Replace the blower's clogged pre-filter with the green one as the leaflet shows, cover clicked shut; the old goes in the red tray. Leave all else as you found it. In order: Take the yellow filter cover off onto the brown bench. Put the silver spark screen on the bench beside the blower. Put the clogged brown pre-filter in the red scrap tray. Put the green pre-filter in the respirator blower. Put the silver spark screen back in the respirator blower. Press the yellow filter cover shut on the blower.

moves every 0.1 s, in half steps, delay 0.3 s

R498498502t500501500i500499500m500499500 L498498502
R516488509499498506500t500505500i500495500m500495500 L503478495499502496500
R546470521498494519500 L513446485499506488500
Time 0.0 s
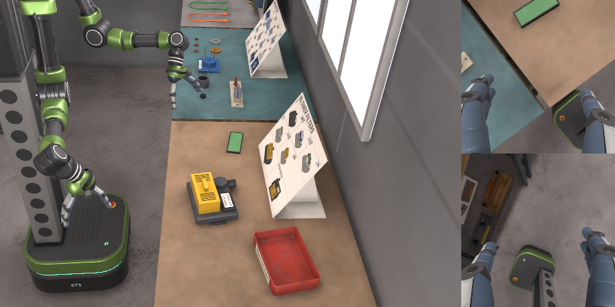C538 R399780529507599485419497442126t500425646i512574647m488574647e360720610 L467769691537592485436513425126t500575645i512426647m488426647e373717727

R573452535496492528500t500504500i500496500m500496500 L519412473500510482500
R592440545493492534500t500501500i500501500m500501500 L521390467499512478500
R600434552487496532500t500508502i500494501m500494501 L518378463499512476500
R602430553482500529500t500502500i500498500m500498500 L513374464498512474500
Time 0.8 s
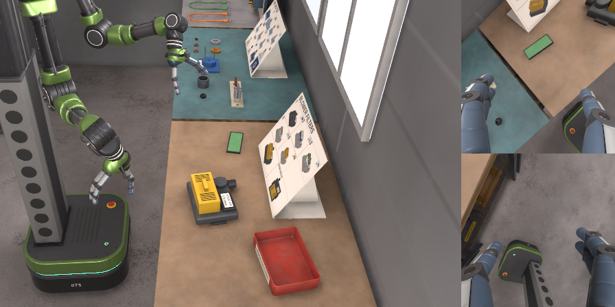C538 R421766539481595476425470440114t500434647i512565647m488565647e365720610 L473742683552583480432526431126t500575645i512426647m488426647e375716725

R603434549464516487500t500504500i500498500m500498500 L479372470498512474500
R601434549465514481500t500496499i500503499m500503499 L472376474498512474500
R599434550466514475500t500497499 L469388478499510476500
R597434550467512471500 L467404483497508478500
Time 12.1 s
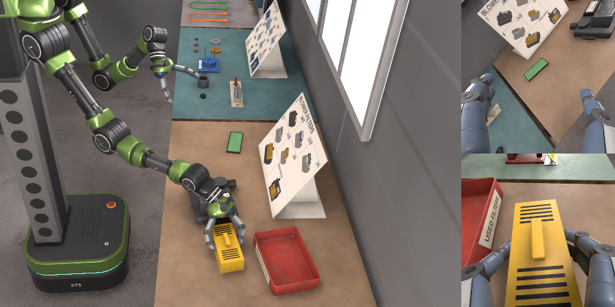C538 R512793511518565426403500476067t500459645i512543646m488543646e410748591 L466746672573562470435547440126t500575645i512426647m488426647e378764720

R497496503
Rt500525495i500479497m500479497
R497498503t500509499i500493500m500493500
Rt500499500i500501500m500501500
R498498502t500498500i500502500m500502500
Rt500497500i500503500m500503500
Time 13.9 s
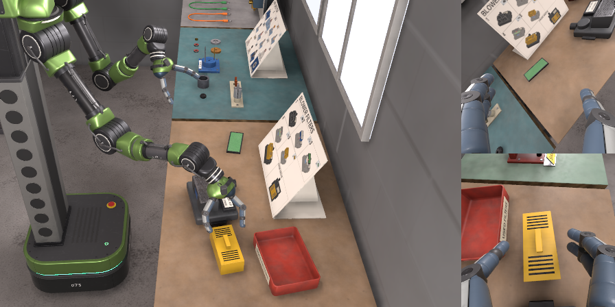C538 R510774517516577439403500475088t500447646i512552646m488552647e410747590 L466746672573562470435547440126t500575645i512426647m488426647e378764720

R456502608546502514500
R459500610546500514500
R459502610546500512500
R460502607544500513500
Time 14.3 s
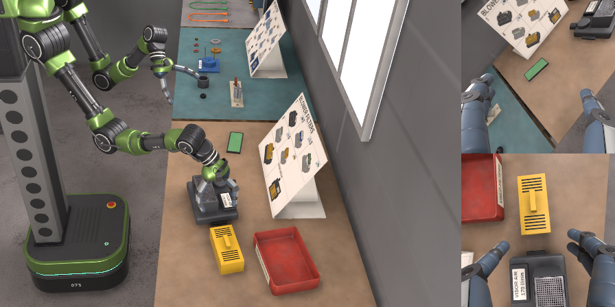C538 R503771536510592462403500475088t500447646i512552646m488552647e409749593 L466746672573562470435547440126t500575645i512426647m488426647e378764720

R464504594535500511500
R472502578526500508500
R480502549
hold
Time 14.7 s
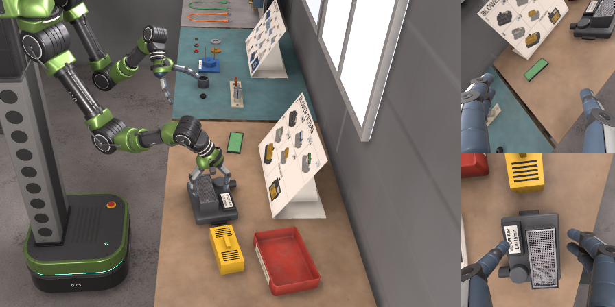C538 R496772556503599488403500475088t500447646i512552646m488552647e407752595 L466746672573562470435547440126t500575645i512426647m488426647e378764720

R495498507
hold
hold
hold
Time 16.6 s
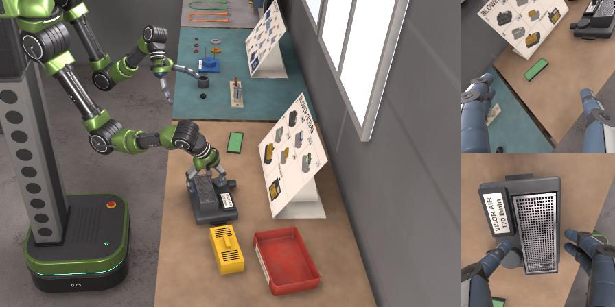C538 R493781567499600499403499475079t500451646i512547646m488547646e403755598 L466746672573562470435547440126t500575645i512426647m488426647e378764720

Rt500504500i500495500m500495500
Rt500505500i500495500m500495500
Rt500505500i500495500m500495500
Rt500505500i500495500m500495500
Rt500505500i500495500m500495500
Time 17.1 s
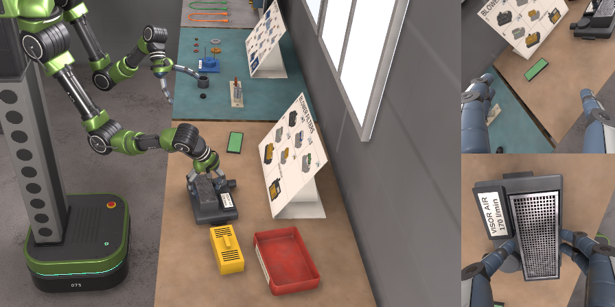C538 R493783567499600499403499475066t500457646i512540646m488540646e403756599 L466746672573562470435547440126t500575645i512426647m488426647e378764720

Rt500505500i500500501m500499500
Rt500501500i500501500
Rt500505499i500496499m500496499
Rt500509498i500491498m500491499
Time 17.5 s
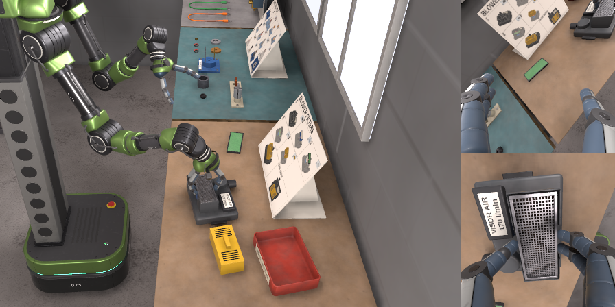C538 R492783567499600499403499475056t500462646i512535647m488535647e403756599 L465746672573562470435547440126t500575645i512426647m488426647e378764720

R497494503t500514497i500488498m500488498
R497472503
R496448509i500488498m500488498
R490436537496500499500
R481440572491500498500
R472460603487500497500
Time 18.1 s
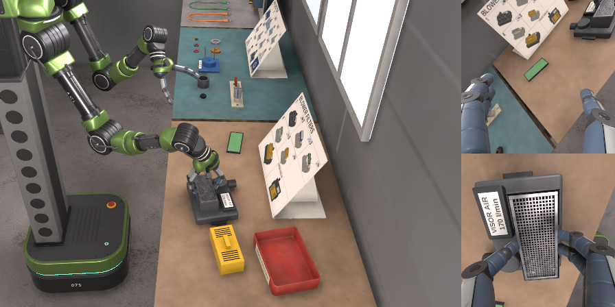C538 R492782567499600499403499475053t500465645i512535646m488535646e403756599 L466746672573562470435547440126t500575645i512426647m488426647e378764720

R467480618485500495500
R466494624483500496500
R466500624483500496500
R469516618483502498500
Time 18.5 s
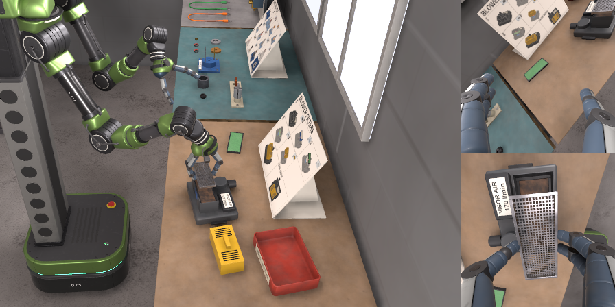C538 R490772577500600495403499475053t500465645i512535646m488535646e402757603 L466746672573562470435547440126t500575645i512426647m488426647e378764720

R472538605485500497500
R480570566485500497500
R490592527485500497500
R498598498489500498500
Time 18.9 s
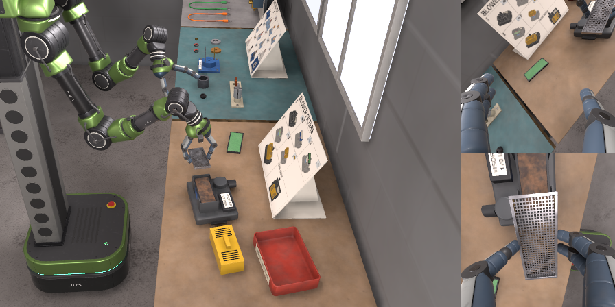C538 R485772598503599484403499475053t500465645i512535646m488535646e394763615 L465746672573562470435547440126t500575645i512426647m488426647e378764720

R500584492493500497500
R500562492
R499542496
hold
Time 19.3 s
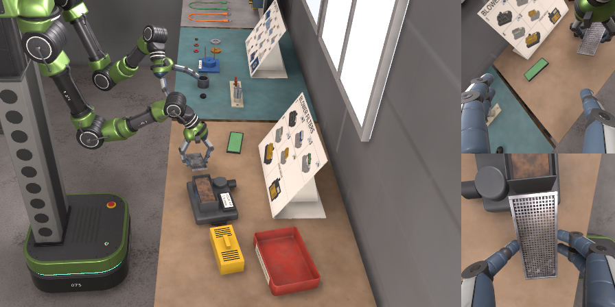C538 R483787606504597475403498476053t500465645i512535646m488534646e384767620 L465746672573562470435547440126t500575645i512426647m488426647e378764720

R498508500
hold
hold
hold
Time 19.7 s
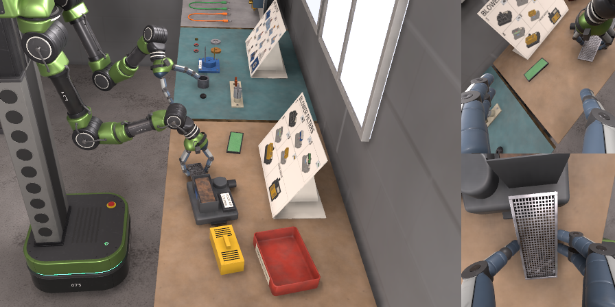C538 R483796605505596474403498476053t500465645i512535646m488534646e381768620 L466746672573562470435547440126t500575645i512426647m488426647e378764720

Rt500507499i500494499m500494499
R498500500t500501500i500500501m500499500
R498498500t500498500i500502500m500502500
Rt500497500i500503500m500503500
R498496500t500496500i500504500m500504500
R498492500t500492500i500507500m500508500
R498470500t500487500i500513500m500513500
R498446500
R500414498504500501500
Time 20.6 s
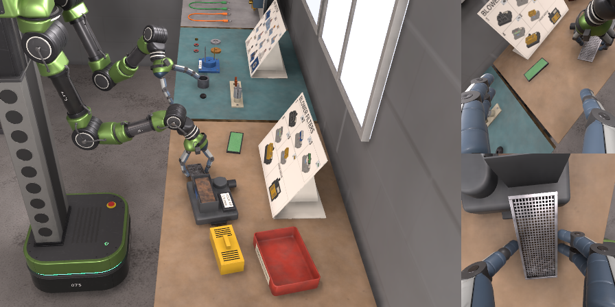C538 R483796605505596474403499476059t500461645i512538647m488537646e380768620 L465746672573562470435547440126t500575645i512426647m488426647e378764720

R502396489509500502500
R509400457515500505500
R518422424520500506500
R524454394522500505500
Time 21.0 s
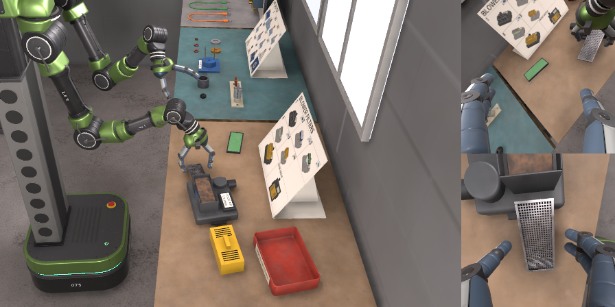C538 R483788604505597475403499476082t500449645i512549647m488549647e383767620 L465746672573562470435547440126t500575645i512426647m488426647e378764720

R527478381522500505500
R528496377522502505500
R527502383519502504500
R523504401515500503500
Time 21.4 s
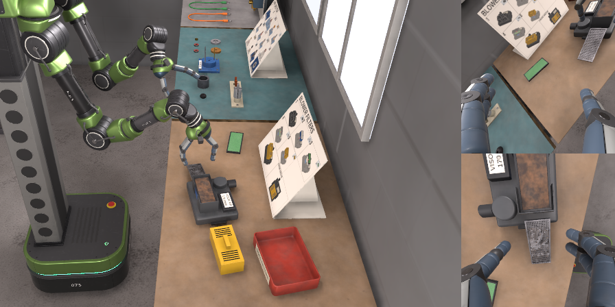C538 R486774594503599485403499475084t500449645i512550647m488550646e395762613 L466746672573562470435547440126t500575645i512426647m488426647e378764720

R518502422511500502500
R508500455
R502498481
hold
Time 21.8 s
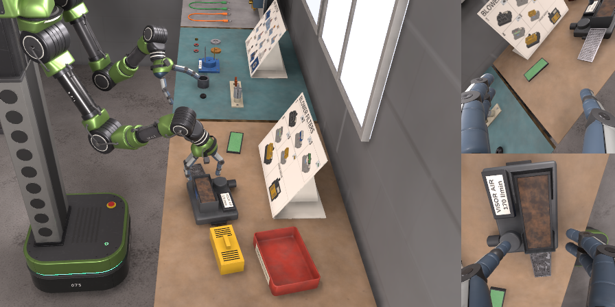C538 R491774573499600498403499476084t500449645i512550647m488550646e403756601 L466746672573562470435547440126t500575645i512426647m488426647e378764720

hold
hold
R498522500t500505500i500496500m500495500
R500544500498498498500i500495500
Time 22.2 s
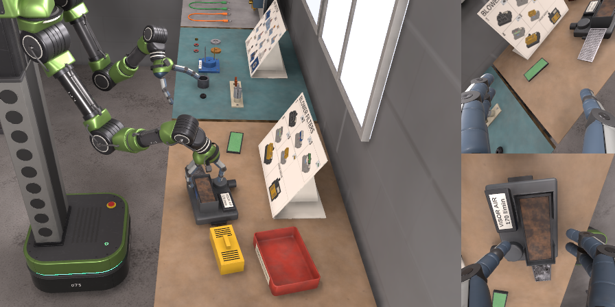C538 R492774567499600501403499476084t500449645i512550647m488550646e405754597 L466746672573562470435547440126t500575645i512426647m488426647e378764720

R498558500t500505500i500495500m500495500
R498552502t500505500i500495500m500495500
R498532502t500505500i500495500m500495500
R498516502t500505500i500495500m500495500
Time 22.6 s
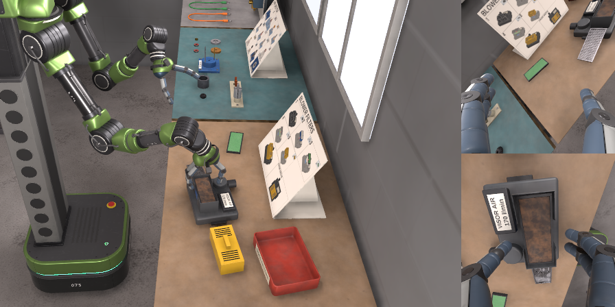C538 R492778567499600500403499476078t500452645i512548647m488547646e404755598 L465746672573562470435547440126t500575645i512426647m488426647e378764720

Rt500505500i500495500m500495500
Rt500505500i500495500m500495500
Rt500505500i500495500m500495500
Rt500505500i500495500m500495500
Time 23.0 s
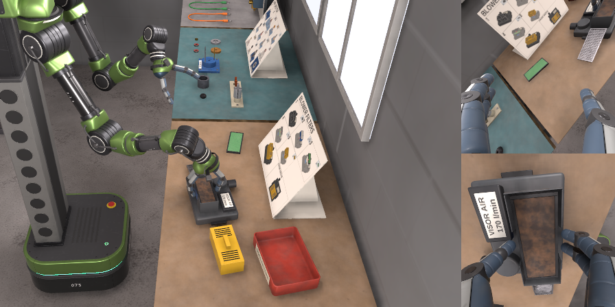C538 R493785567499600499403499475068t500457645i512542647m488542646e402756599 L466746672573562470435547440126t500575645i512426647m488426647e378764720

Rt500505500i500495500m500495500
Rt500505500i500495500m500495500
Rt500502500i500499500m500499500
Rt500507499i500495499m500495499
Rt500512498i500491499m500491499
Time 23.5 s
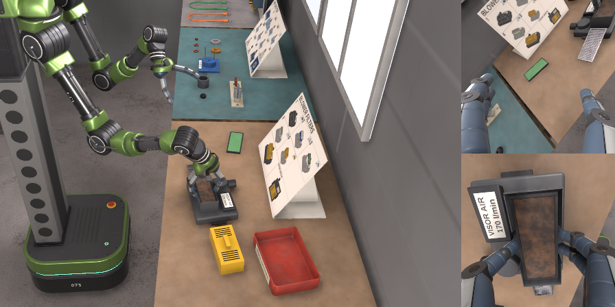C538 R493785567499600499403499475055t500464646i512536647m488536647e402756599 L466746672573562470435547440126t500575645i512426647m488426647e378764720

R498494500t500514497i500490498m500489498
R498476500t500514497i500489498m500488498
R500456502
R513436505500502500500
R529432510
R555450516500502502500
R570476521500502502500
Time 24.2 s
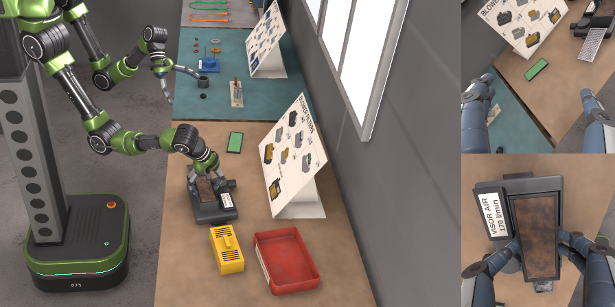C538 R493782567500600499403499475053t500465645i512535646m488535646e403756599 L466746672573562470435547440126t500575645i512426647m488426647e378764720

R570496521
R557502516498502500500
R535502511
hold
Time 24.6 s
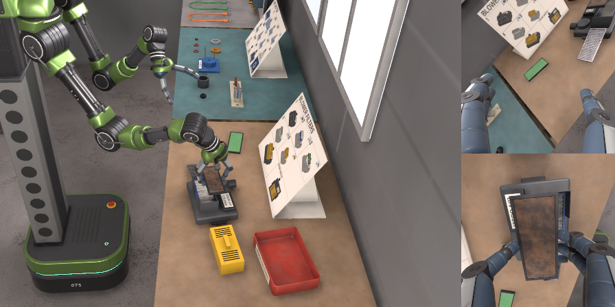C538 R501774569498600500403498476053t500465645i512535646m488535646e411750597 L465746672573562470435547440126t500575645i512426647m488426647e378764720

hold
hold
hold
hold
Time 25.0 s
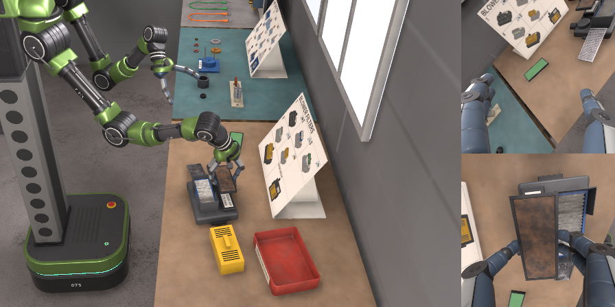C538 R509774571498600499403498477053t500465645i512535646m488535646e417745597 L466746672573562470435547440126t500575645i512426647m488426647e378764720

B502495500
B505486500
B508475500
R501504494502500500500 B511465500
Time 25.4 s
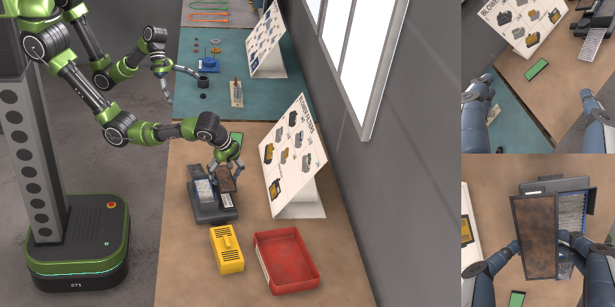C538 R509774571498600499403498477053t500465645i512535646m488535646e417745597 L466746672573562470435547440126t500575645i512426647m488426647e378764720

B514457500
B517450500
B518445499
B519441499
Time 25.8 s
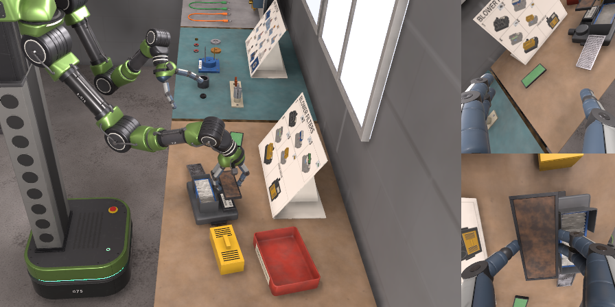C538 R514774560498600499403498477053t500465645i512535646m488535646e421745588 L470746662573562470435547440126t500575645i512426647m488426647e382764711

B520439500
B521438500
B520439500
B519443500
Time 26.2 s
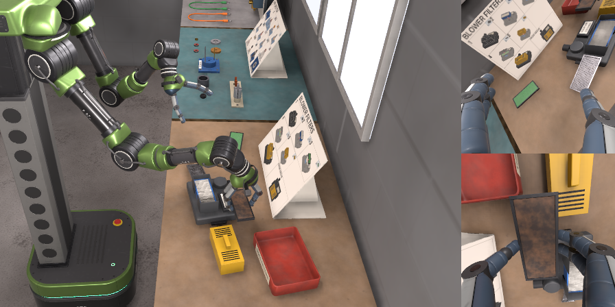C538 R524774536498600499403498477053t500465645i512535646m488535646e430745566 L481746638573562470435547440126t500575645i512426647m488426647e392764688

B517448500
B515455499
B512463500
B509472500
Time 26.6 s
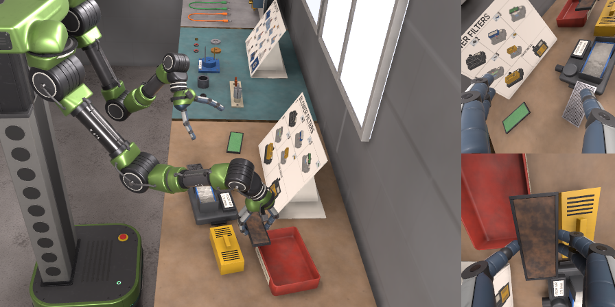C538 R536775512498600500403498477053t500465645i512535646m488535646e441745542 L492747613572562470435547440126t500575645i512426647m488426647e403764664

B506482500
B503492500
hold
hold
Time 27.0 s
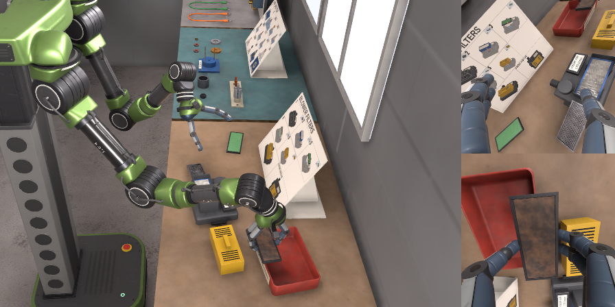C538 R542775498498600500403498477053t500465645i512535646m488535646e448746526 L498747599572562470435547440126t500575645i512426647m488426647e410764648

hold
hold
hold
hold
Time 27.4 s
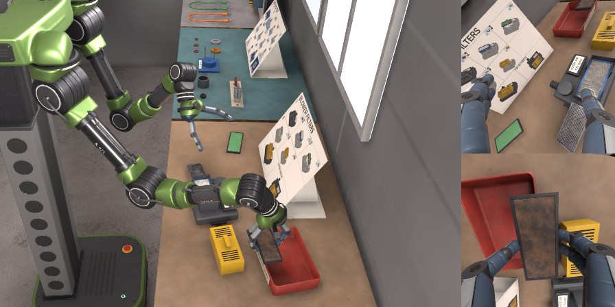C538 R542774498498600499403498477053t500465645i512535646m488535646e449746524 L498746599573562470435547440126t500575645i512426647m488426647e411764646

hold
hold
hold
hold
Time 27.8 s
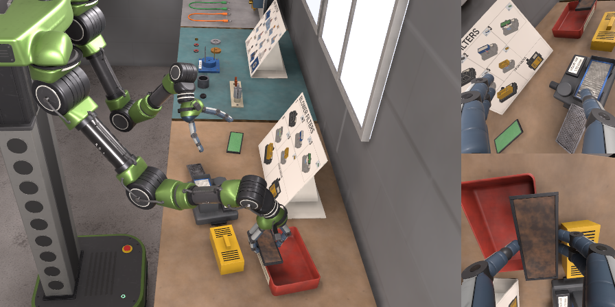C538 R542775497498600500403498477053t500465645i512535646m488535646e449745524 L499747598572562470435547440126t500575645i512426647m488426647e411764646

hold
R526508506
R554518514
R579530521
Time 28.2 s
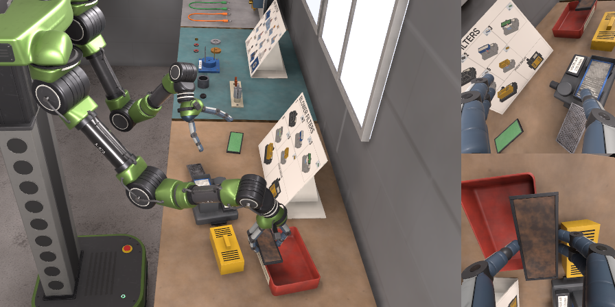C538 R542774497498600499403498477053t500465645i512535646m488535646e449745524 L499746598573562470435547440126t500575645i512426647m488426647e411764646

R580542521
R561562515500500498500
R535578511
R513582505
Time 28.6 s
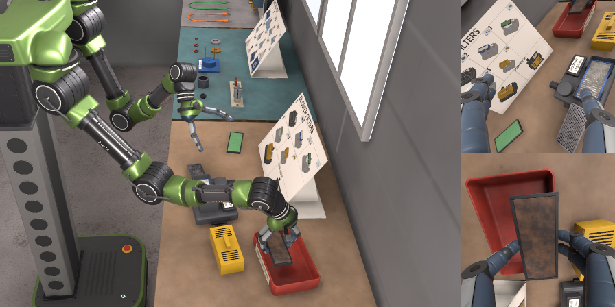C538 R552778499498600500403498477053t500465645i512535646m488535646e455741524 L499746598573562470435547440126t500575645i512426647m488426647e411764646

R502572502
R498554500
R496538501
R497520503
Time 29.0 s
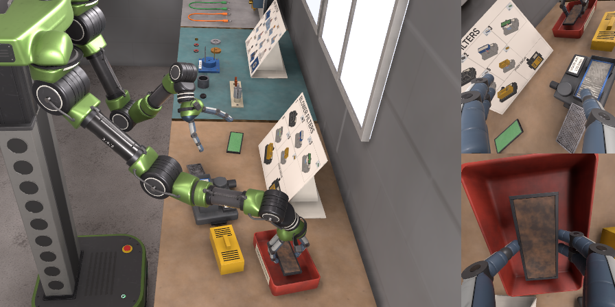C538 R559792501498600500403498477053t500465645i512535646m488535646e460735524 L499746598573562470435547440126t500575645i512426647m488426647e411764646

hold
hold
hold
R497502503t500510499i500491499m500491499
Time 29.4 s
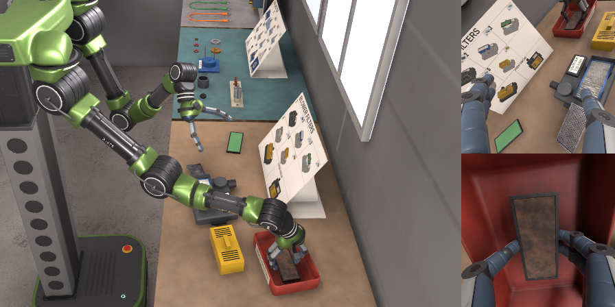C538 R559798500499600500403499477053t500466645i512535646m488535646e460734524 L499746598573562470435547440126t500575645i512426647m488426647e411764646

Rt500503500i500497500m500497500
Rt500499500i500501500m500501500
R497498503t500498500i500502500m500502500
R496476501t500497500i500503500m500503500
R496448501t500496500i500504500m500504500
R498410500500502500500t500487500i500512500m500512500
R492388502500506500500t500483500i500515500m500515500
R474386495500516500500
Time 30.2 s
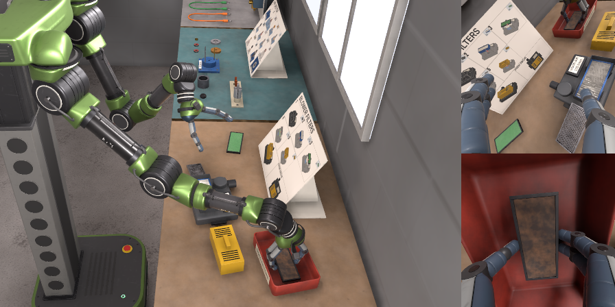C538 R559798501499600500403499477057t500463645i512538647m488537647e460735524 L499747598573562470435547440126t500575645i512426647m488426647e411764646

R449400485500524500500
R418438471500530502500
R395470460500532502500
R384496456500532502500
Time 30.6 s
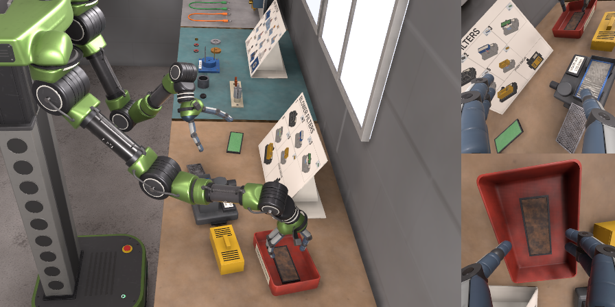C538 R558781500499600500402499481085t500448645i512551647m488551647e459736524 L499746598573562470435547440126t500575645i512426647m488426647e411764646

R384504456500530502500
R400508465500524502500
R420506471498516502500
R451504482
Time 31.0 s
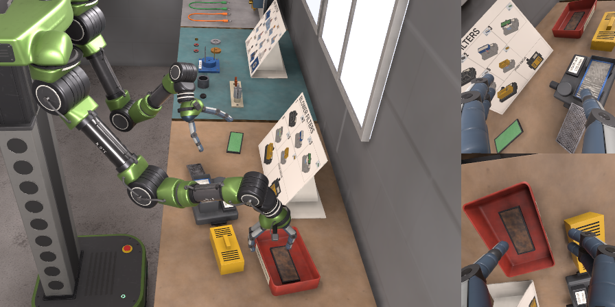C538 R542773494500600500400500500090t500445645i512553647m488553647e449746524 L499746598572562470435547440126t500575645i512426647m488426647e411764646

R476502493
hold
hold
hold
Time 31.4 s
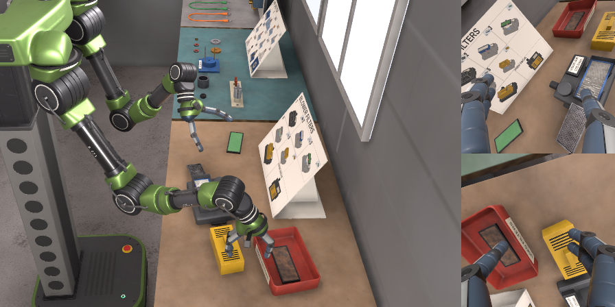C538 R527774488499600500401499511090t500445645i512553647m488553647e439754524 L499746598573562470435547440126t500575645i512426647m488426647e411764646

hold
B500503500
B500509500
B501516500
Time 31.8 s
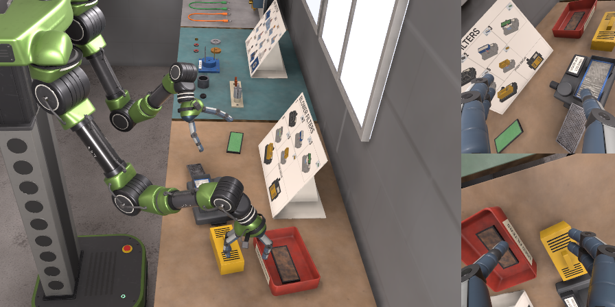C538 R526774488499600500401499511090t500445645i512553647m488553647e438754524 L499746598573562470435547440126t500575645i512426647m488426647e411764646

B501523500
B501529500
B501535500
B502541501
